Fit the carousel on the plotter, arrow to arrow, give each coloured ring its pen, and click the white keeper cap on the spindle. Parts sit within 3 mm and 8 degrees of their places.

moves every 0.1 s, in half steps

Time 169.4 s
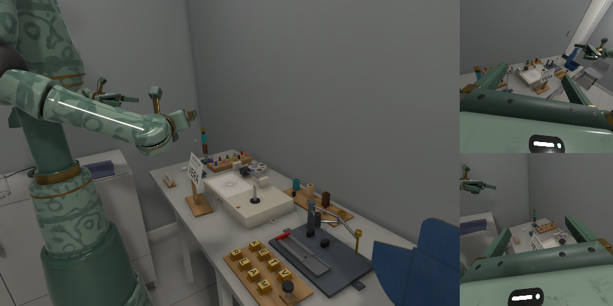C520 R456542444503507600597475499110e395499376 L391541537594510469469495405110e294492518

L500500500500500500460
R500484500 L500486502500498504460
R498460500 L498466504501494508468
R498444500 L492444519502490514500
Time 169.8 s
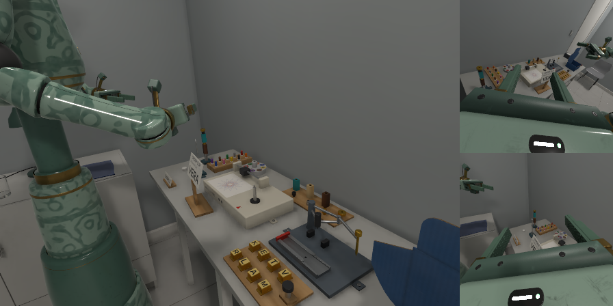C520 R456537444503508600597475499110e393498375 L391537538595514472472494404060e290490518

R498440500 L482426540502486522500
R498456500 L473430565501482524500
R500480502 L467450584501482524500
L460474599501482524500
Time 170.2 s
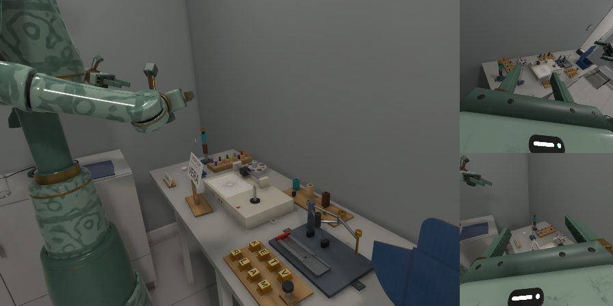C520 R456530443503508600597475499110e390496371 L384524553594532484486492401060e277478526

L457492605503482524500
R500500500 L455502607503480524500
L455504607503480524500
L460504593502484522500
